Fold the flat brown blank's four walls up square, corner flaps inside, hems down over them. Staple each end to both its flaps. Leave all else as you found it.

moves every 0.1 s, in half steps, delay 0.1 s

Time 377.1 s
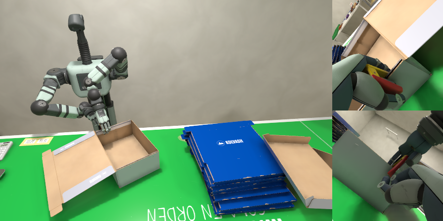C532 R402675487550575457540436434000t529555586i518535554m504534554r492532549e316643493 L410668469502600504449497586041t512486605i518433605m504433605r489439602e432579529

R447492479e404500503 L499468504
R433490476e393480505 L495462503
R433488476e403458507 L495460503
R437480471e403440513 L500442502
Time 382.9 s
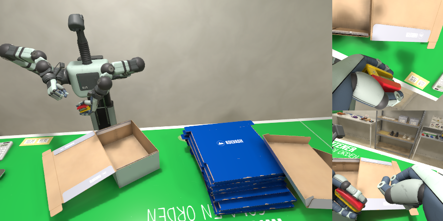C532 R374615467562578501502500400000t529555586i518535554m504534554r492532549e283571523 L385632467403523498477403501032t513480604i519436605m503436605r489439602e457594531

hold
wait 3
L499500504
L497500504
hold
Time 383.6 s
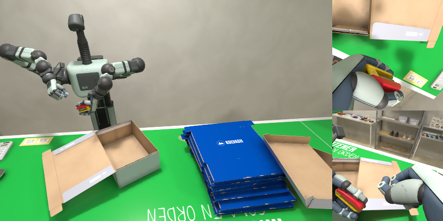C532 R374615467562578501502500400000t529555586i518535554m504534554r492532549e283571523 L385632467403522498478403500032t513480604i519436605m503436605r489439602e457595531

hold
Li499504500
hold
Rt499495504i499495509
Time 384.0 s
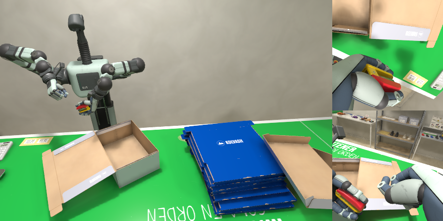C532 R374615467562578501502500400000t529555586i518535554m504534554r492532549e283571523 L385632467403522498478403500032t513480604i518436605m503436605r489439602e457595531

Rt498482514i500500533m500500502r500500501
Rt494456520i499525549m501501505r500501503
Rt487446513i497554540m501502507r500501504
Rt486461504i495552519r500501504
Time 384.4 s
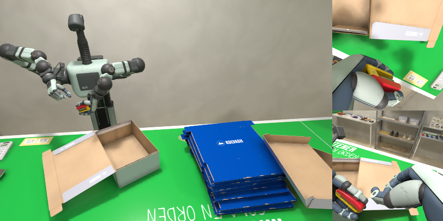C532 R374615467562578501502500400001t527525604i516544597m505535557r492532551e283571523 L385632467403522498478403500031t512480604i518437606m503436605r489439602e457595531

Rt489474497i497532500m500502504r500501503
Ri498512497
L500498502500498500500
hold
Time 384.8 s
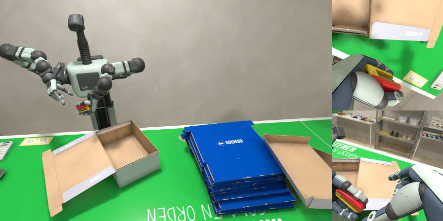C532 R374615467562578501502500400059t513491604i513588604m505537562r492533555e283571523 L385632467403522498478403500031t512480604i518437606m503436605r489439602e457595531

hold
hold
R523512509505508505500t500502501i500497501
R544524515510516510500t500505501i500494501 Lt499493498
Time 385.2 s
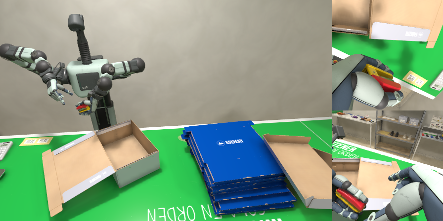C532 R375616467562579501501501400060t513490603i513587605m505537562r492533555e283571523 L385632467403522497478403500031t512480604i518437606m503436605r489439602e457595531

R542526513507512507500t500508501i500491501
R527524508t500511501i500490500
R513522505t500509500i500490499 L499498504t500494499
R508520502t500507499i500492499
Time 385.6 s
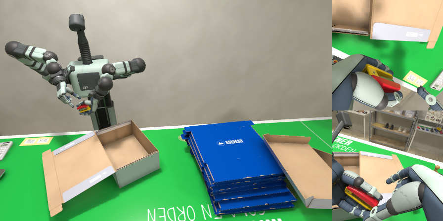C532 R383622469558581500494505400043t513500606i513575606m505537563r492533555e294567521 L385632467402522497478402500031t512480604i518437606m503436605r489439602e457595531

R510520502t500505499i500497500
R514518503t500502499i500498500
R511510504t500503500
Rt500504500
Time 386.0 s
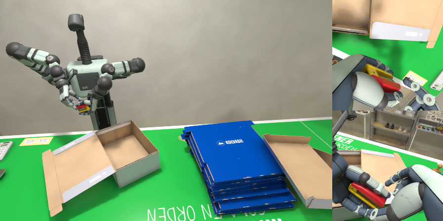C532 R385626469558581500494505400035t513506604i513569605m505537563r492533555e297568519 L385632467403522497478403500031t512480604i518437606m503436605r489439602e457595531

Ri500496500
Rt500511499i501488499m500500498r500501499
Rt500501500i500501500m500499500r500500501
hold
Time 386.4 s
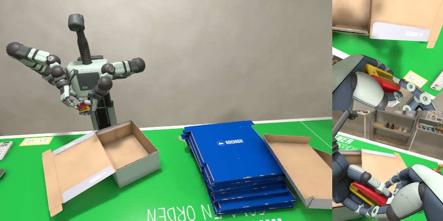C532 R385626469559581500494505400023t513514604i513562605m505537562r492534555e298568519 L385632468403522497478403500031t512480604i518437606m503436605r489439602e457595531

Rm500500501
hold
R498498502 Lt501494499
hold
hold
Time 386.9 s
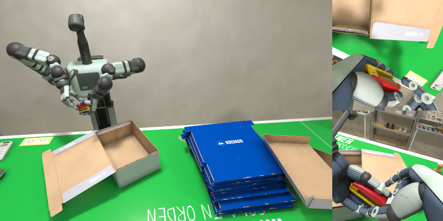C532 R385626469558581500494505400030t513510605i513569605m505537563r492533556e298568519 L385632467403522497478402500031t512480604i518437606m503436605r489439602e457595531

hold
R500506498502496498500t500503500i500497500
R503512496505494497500t500507500i500494500m500500499r500500499
Rt500502500i500499500m499500500
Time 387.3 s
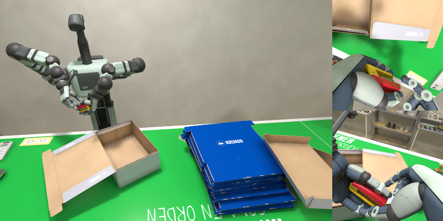C532 R385627468559581503496506400028t513511605i513567605m505537563r492533556e297569518 L385632468403522497478402500031t512480604i518437606m503436605r489439602e457595531

Rt500504500i500497500m499500500
Rt500504500i500496500m500500501
R499498504m501500500r500500501
Rt500504500i500496500
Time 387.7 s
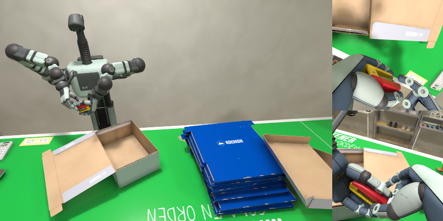C532 R385627468560580504497507400021t513516605i513563605m505536562r492533555e297570517 L385632467403522497478403500031t512480604i518437606m503436605r489439602e457595531

Rt500504500i500496500
Rt500504500i500496500
Rt500505500i500496500
Rt499500500i500496500
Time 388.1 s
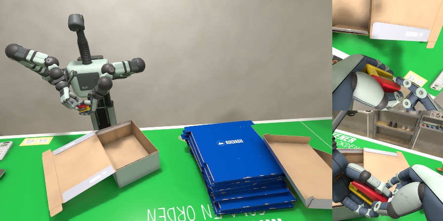C532 R385627468560580504497507400015t513520605i513558605m506537562r492533556e297570517 L385632467403522497478403500031t512480604i518437606m503436605r489439602e457595531

Ri500498500
Rt500511497i501491498m500500499r500500499
Rt502521493i502483494m500500497r500500497
Rt503527490i504477491
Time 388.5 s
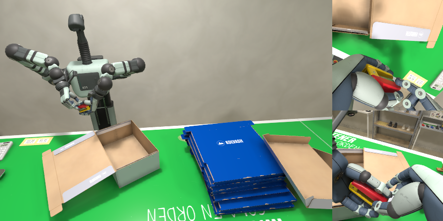C532 R385627468560580504497507400013t513521604i513556605m506537562r492534555e297570517 L385632468403522497478403500031t512480604i518437606m503436605r489439602e457595531

Rm500500497r500500497
Ri502477490m500500497r500500498
Ri499476490r500500498 Li500503499
Rm500500497r500500498 Lt499494499
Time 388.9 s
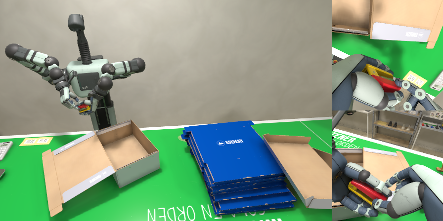C532 R386627468560580504497507400011t513523604i513556605m506537558r492534552e297570517 L385632467403522497478403500031t513480604i518437606m503436605r489439602e458595531

hold
Ri504477491m500500497r500500498 Lt500495500i500503500
Lt500498500i500501500
Lt501500500i500500501m500499500
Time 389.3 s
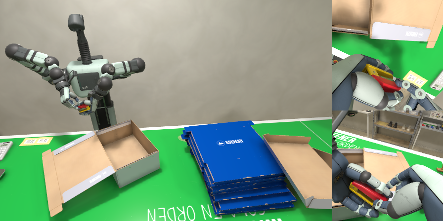C532 R385627468560580504497507400011t513523604i512556605m506537554r492534550e297570517 L385632467403522498478403500032t512481604i518436605m503436605r489439602e457595531

Rm500501499r500501498 Lt500501500i500499500r500499500
Lm500499500r500498500
Lt500500499i500500499m500499500
Lt500502500i500498500m500497500r500496500
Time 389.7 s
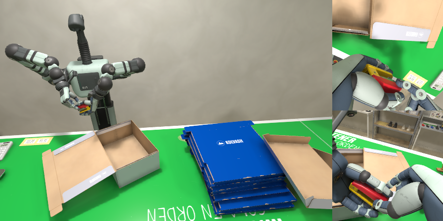C532 R385627468560580504497507400011t513523604i513556605m506538553r492535547e296570517 L385632467403522497478403500037t513483604i518434605m503434605r489438602e457595531

Rr499501499 Lt500509500i500494500m500493500r500492500
Lt500514500i499490500m501489500r500489500
Lt500517500i499488499m501486500r500488500
Lt500511500i499487499m501486499r500490500
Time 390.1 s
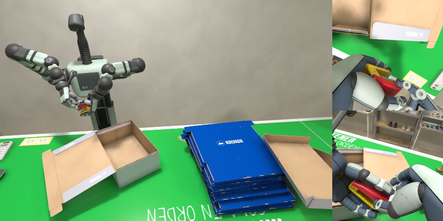C532 R385627468559580504497507400011t513523604i513556605m506538553r491535547e296570517 L385632467403522497478402500056t513493604i518425605m503424605r489428602e457595531

Li500493499m501493499
Lt500501500i500501500m500501500
L500504502i500505501m500505501
L505508503m500505501
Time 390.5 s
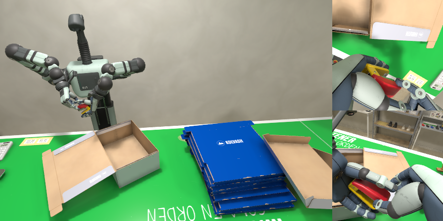C532 R385627468559580504497507400011t513523604i513556605m506538553r491536547e297570517 L385632467403522497478402500072t513501604i517418605m504416605r489421602e457595531

L534500505
L564486505
L580480506
L580480508
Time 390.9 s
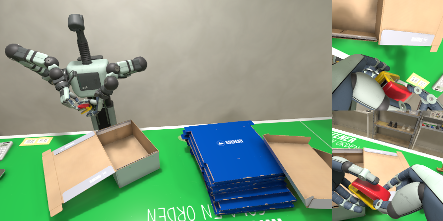C532 R385628468560580504497507400011t513523604i513556605m506538553r491536547e297570517 L395631467403522497478403500068t513501604i517421606m504420605r489420602e460594533

L580480508
L572482507498502500500
L542488504
L512496502500500500500
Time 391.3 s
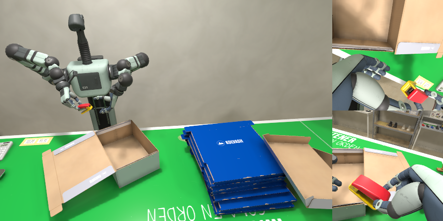C532 R386627468559580504497507400011t513523604i513556605m506538553r491536547e297570517 L412627468403522498478403500068t513501604i517421606m504420605r489420602e462589538

L498498502
hold
hold
hold
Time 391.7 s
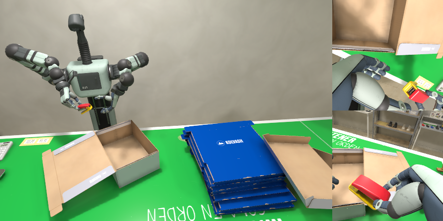C532 R386627468559580504497507400011t513523604i513556605m506538553r491536547e297570517 L412627468403522498478403500068t513501604i517421606m504420605r489420602e462589539

B502503503
B506510512
B512521524
B518532536
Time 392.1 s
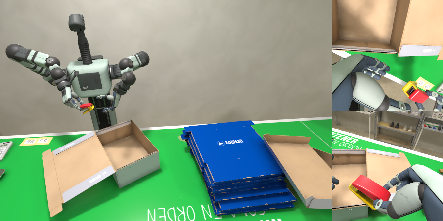C532 R393627467560580506501507400011t513523604i513556605m506538553r491536547e304570513 L419627469403523494477403499068t513501604i517421606m504420605r489420602e469589540

B522542547
B525548555
B528553560
B529555563
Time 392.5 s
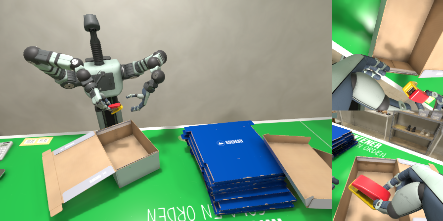C532 R438628468557580516517507402011t513523604i513556605m506538553r491536547e341570499 L464627473405522478478402495068t513501604i517421606m504420605r489420602e499589553

B528554561
Rt504524491r500501500 B527551558
B524546552
B520539544
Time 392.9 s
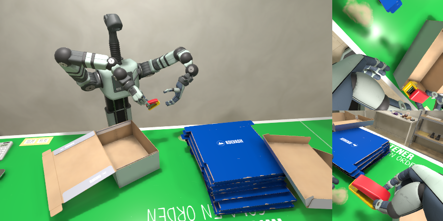C532 R479628476554580524532507406011t513523604i513556605m506538553r491536547e373569491 L504627486410522463479402492068t513501604i517421606m504420605r489420602e522589567

B515529533
B510518521
B505507509
L485498496 B506503507
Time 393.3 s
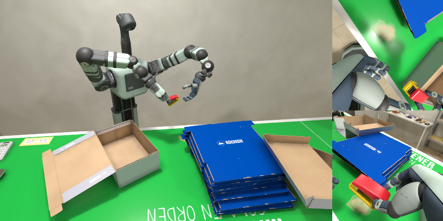C532 R502628484552581529541507409011t514523604i513556605m506538553r491536547e398570489 L526627496413522455480402491068t513501604i517421606m504420605r489420602e538589581

B512507515
B521515527
B530521539
B537527548
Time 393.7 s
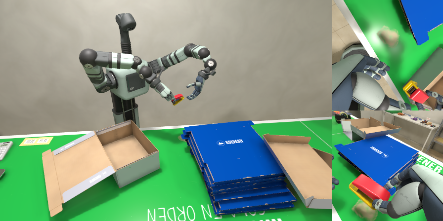C532 R512627485551580532546507411011t514523604i513556605m506538553r491536547e409570486 L535627498416523450480403489068t513501604i517421606m504420605r489420602e544589583

B542531554
B545533558
B546534561
B546534561
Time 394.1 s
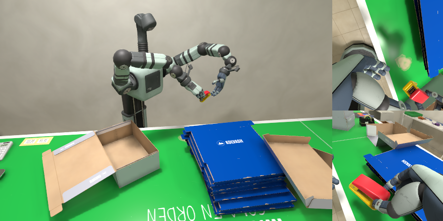C532 R553628496544580540560507421011t514523604i513556605m506538553r491536547e447570479 L573628513426522437483403486068t513501604i517421606m504420605r489420602e564589597

B544532558
B540529553
B536526547
B529521538
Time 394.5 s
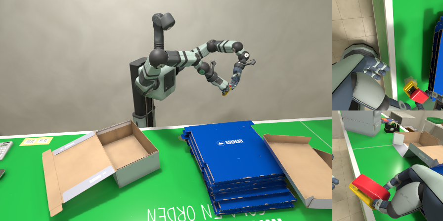C532 R592628516535580548574507433011t514523604i513556605m506538553r491536547e497569479 L609628537439522424486402483068t513501604i517421606m504420605r489420602e587589620

B520514527
B512508515
hold
Rt501524491
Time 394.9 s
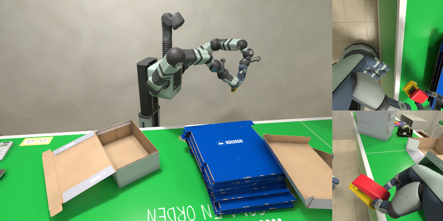C532 R602627524533580550578507438011t514523604i513556605m506538553r491536547e508569481 L618627545443522421487402482068t513501604i517421606m504420605r489420602e591589627

hold
hold
hold
hold
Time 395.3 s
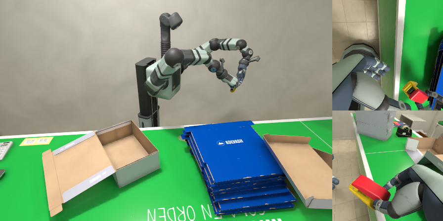C532 R601627522533580550578507437011t513523604i513556605m506538553r491536547e509569481 L617627544443522421486403482068t513501604i517421606m504420605r489420602e591589626

hold
hold
hold
hold
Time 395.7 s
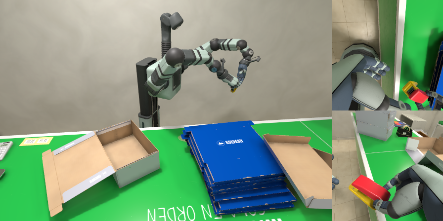C532 R602627523533580550578507437011t513523604i513556605m506538553r491536547e509570481 L617627544443522421487403482068t513501604i517421606m504420605r489420602e591589626

E495499
E476496
E445491
E411486
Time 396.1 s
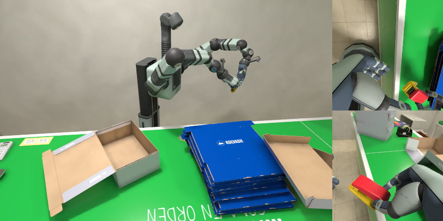C532 R602627523533580550578507437011t513523604i513556605m506538553r491536547e509570481 L618627544443522421487403482068t513501604i517421606m504420605r489420602e591589626

E384481
E368479
E368479
E382482
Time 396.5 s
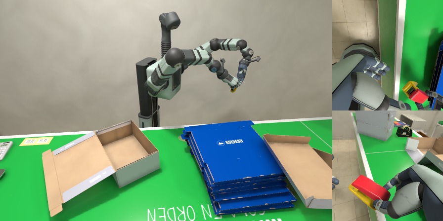C532 R602627523533580550578507437011t513523604i513556605m506538553r491536547e509570481 L617627544443522421487403482068t513501604i517421606m504420605r489420602e591589626

E409486
E445491
hold
hold
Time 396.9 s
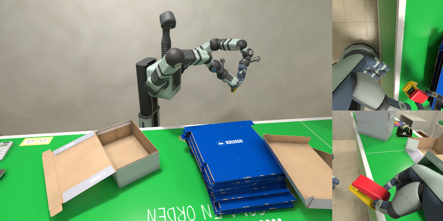C532 R602627523533580550578507437011t513523604i513556605m506538553r491536547e509570481 L617627544443522421487403482068t513501604i517421606m504420605r489420602e591589626

hold
hold
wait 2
R479500460489500504500
R462500418478498508500
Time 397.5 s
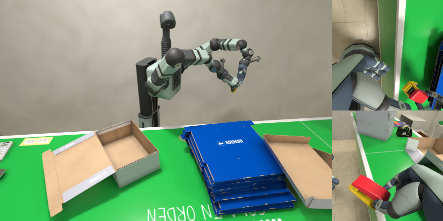C532 R601628522532581549578507437011t513523604i513556605m506538553r491536547e507569480 L617627544443522421487403482068t513501604i517421606m504420605r489420602e591589626

R452498402476498508500
R450500402478498510500
R450500404481496513500t504524491i504476490
R452502404483496513500
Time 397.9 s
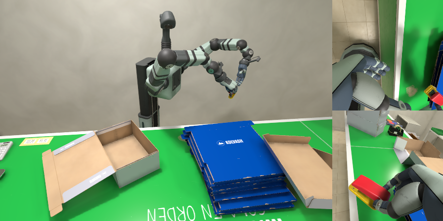C532 R592628503527589536578502438011t513523604i513556605m506538553r491536547e498569476 L617627544443522421487403482068t513501604i517421606m504420605r489420602e591589626

R452502406485494514500
R449502408485494514500e458520472
R447502409488492512500
R443504409492492513500
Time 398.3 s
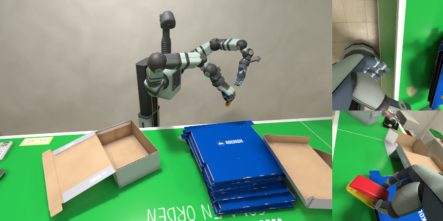C532 R582629481516595526581503441011t513523604i516556605m506538553r491536547e487573470 L617627544443522421487403482068t513501604i517421606m504420605r489420602e591589626

R443504409492492513500
R443504411492490513500
R442504413494488511500e471538470
R442506415496488509500t505524492e476552463
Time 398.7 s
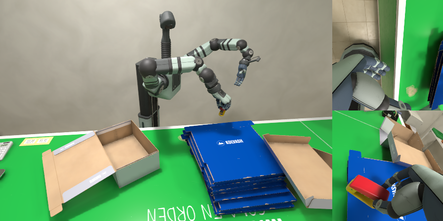C532 R569630461505598521584507446011t513523604i516556605m506538553r491536547e477577465 L617627544443522421487403482068t513501604i517421606m504420605r489420602e591589626

R438508412499488508500e476542473
R437508412497488506500
R436506413497488504500
R435504417497486504500
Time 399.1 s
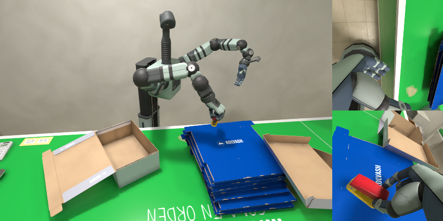C532 R556632441498598520588511454011t514523604i516556605m506538553r491536547e471587459 L617627543443522421487403482068t513501604i517421606m504420605r489420602e591589626

R437504420496486501500
R435506417496486499500
R433508417494486497500
R435508421493486495500t505524491
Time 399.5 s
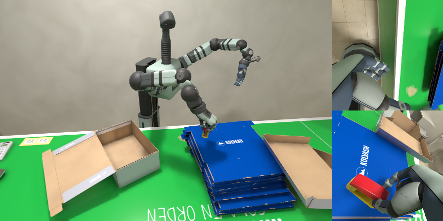C532 R540634419495598518593511465011t514523605i516556605m506538553r491536547e467590458 L617627544443522421487403482068t513501604i517421606m504420605r489420602e591589626

R442508429493486493500
R448512438491486492500
R457520444487488492500
R465530447487490492500
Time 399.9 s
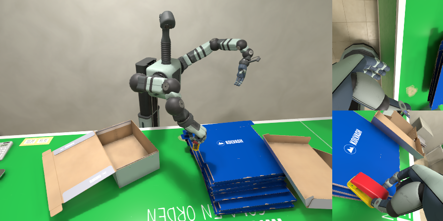C532 R529637405499599513596505473012t517523605i516555605m506538553r491536547e468591457 L617627543443522421487403482068t513501604i517421606m504420605r489420602e591589626

R473538448493494495500
R479546449496498499500
R488556453
R495564459
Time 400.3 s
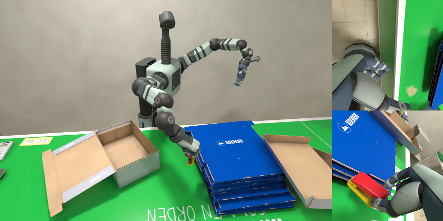C532 R523645392502600508598499478012t517523605i516555605m506538553r491536547e472596454 L617627543443522421486403482068t513501604i517421606m504420605r489420602e591589626

R503572462
R506582467
R505588483
R502590498
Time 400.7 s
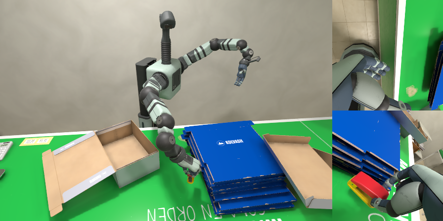C532 R524662383502600508598500478012t517523605i516555605m506538553r491536547e480607450 L617627543443522421487403482068t513501604i517421606m504420605r489420602e591589626

R501572504
R499548506
R501522506
hold
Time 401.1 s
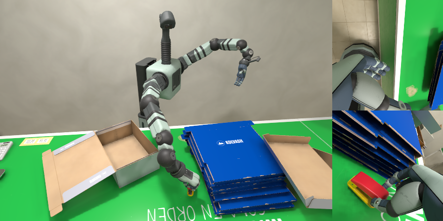C532 R524678382502600508598500478012t517523605i516555605m506538553r491536547e479615449 L617627543443522421486403482068t513501604i517421606m504420605r489420602e591589626

R499498504t501525491
hold
hold
hold
